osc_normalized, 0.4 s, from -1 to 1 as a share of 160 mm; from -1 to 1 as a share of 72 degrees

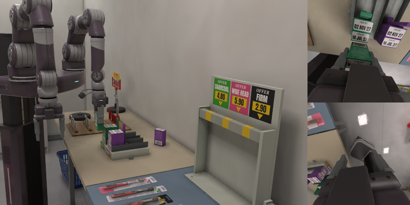R 280 -320 196, 0 1 -100, -74 -67 0, 79. L 290 47 169, 1 0 -100, 68 -73 1, 59. Base. Camera 978 -1197 570, -30 93 -21, 95 31 3

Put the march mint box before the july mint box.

[0.000, 0.000, 0.000, 0.000, 0.000, 0.000, -0.67, 0.017, 0.034, -0.080, 0.000, 0.000, 0.000, -0.21, 0.000, 0.000, 0.000]
